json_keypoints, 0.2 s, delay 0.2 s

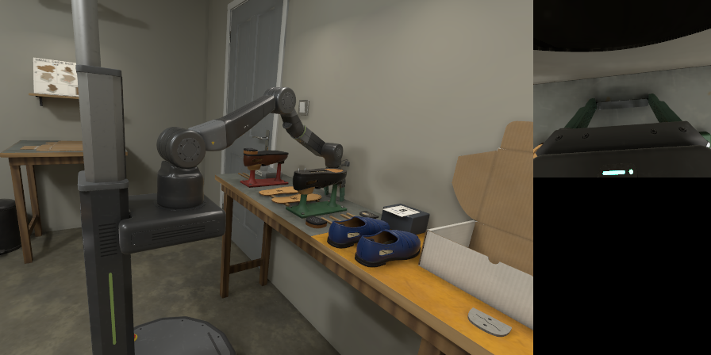R 812 25 14, 21 -1 -98, -4 -100 0, 95. Base. Camera -184 -858 394, 54 81 -24, 84 -54 8
{"arm": {"points": [786.5, 25.9, 131.6, 814.3, 81.9, 14.2, 809.3, -32.6, 14.4]}, "base": [0.0, 0.0, 0.000]}

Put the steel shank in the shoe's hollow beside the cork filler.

{"arm": {"points": [786.2, 26.4, 136.0, 814.0, 80.7, 18.5, 808.5, -30.7, 18.7]}, "base": [0.0, -0.1, 0.000]}
